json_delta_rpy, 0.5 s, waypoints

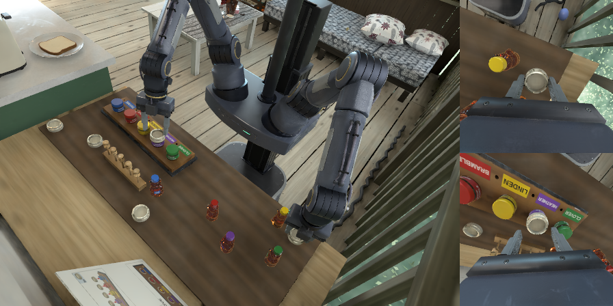R 499 -108 895, 18 10 -98, -50 86 0, 61. L 439 456 849, -12 -3 -99, -27 96 0, 50. Base. Camera 888 457 1577, -55 -35 -75, -66 74 13

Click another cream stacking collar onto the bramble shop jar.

{"right": {"position": {"x": 68.2, "y": -79.8, "z": 8.7}, "rotation": {"roll": -3.0, "pitch": 4.8, "yaw": -7.3}, "grip": 0.62}, "left": {"position": {"x": 11.1, "y": -91.2, "z": 91.1}, "rotation": {"roll": -0.1, "pitch": 0.4, "yaw": -1.3}, "grip": 0.34}}
